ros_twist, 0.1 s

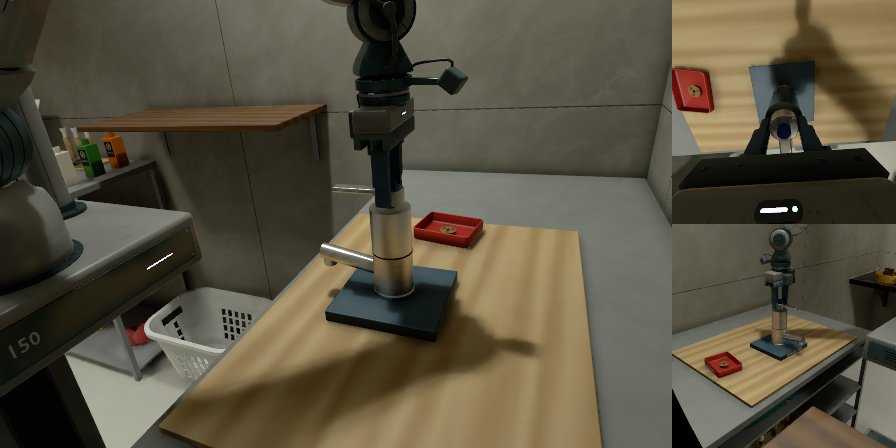R 486 275 188, 0 0 -100, 2 -100 0, 39. Base. Camera 681 -249 392, -43 81 -40, 90 43 -10

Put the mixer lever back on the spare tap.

twist: {linear: {x: 0.000, y: 0.007, z: -0.029}, angular: {x: 0.00, y: 0.00, z: 0.00}}
gripper: {position: 0.001}
cmd_vel: {linear: {x: 0.000, y: 0.000}, angular: {z: 0.00}}
